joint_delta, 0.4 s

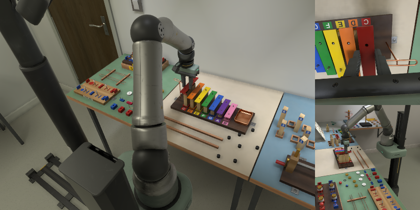R joints -31 34 -20 95 14 53 7, 561 156 141, 0 0 -100, 2 100 0, 27. Torso joints 508. Base. Camera -235 -284 810, 59 48 -65, 55 -83 -12

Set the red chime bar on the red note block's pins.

R503511504506504483497490 B500500500
